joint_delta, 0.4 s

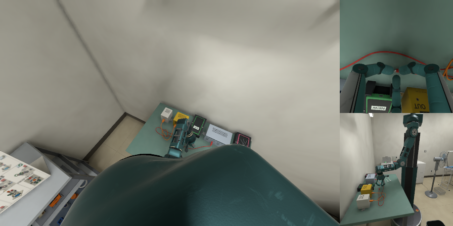R joints 56 14 72 -34 -101 -64, 235 -323 38, 6 -3 -100, 99 12 6, 14, tips 0 -15 137, 13 8 137, -13 8 137. Torso joints 834. Base. Head -38 57. Camera 85 -43 896, 43 -33 -84, -61 -79 0

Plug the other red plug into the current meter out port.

R473606311600454758499t500500499i500500500m500500500 B500500500
